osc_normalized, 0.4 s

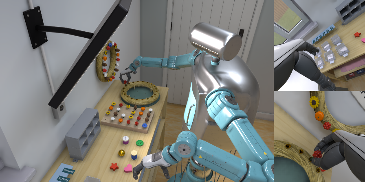R 548 -571 59, 2 0 -100, 97 -25 2, 18, tips 15 31 124, 24 63 125, 6 63 125. L 320 443 272, 0 0 -100, -100 0 0, 96, tips 15 12 123, 21 -106 124, 4 -106 125. Base. Camera 333 990 1026, 6 -83 -56, -100 -7 -1

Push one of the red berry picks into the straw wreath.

[0.000, 0.004, -0.026, 0.000, 0.000, 0.000, 0.95, 0.000, 0.000, 0.000, 0.000, 0.000, 0.000, 0.000, 0.000, 0.000, 0.000, 0.000, 0.000, 0.000, 0.000, 0.000, -1.00, 0.000, 0.000, 0.000, 0.000, 0.000, 0.000, 0.000, 0.000, 0.000, 0.000, 0.000, 0.000]
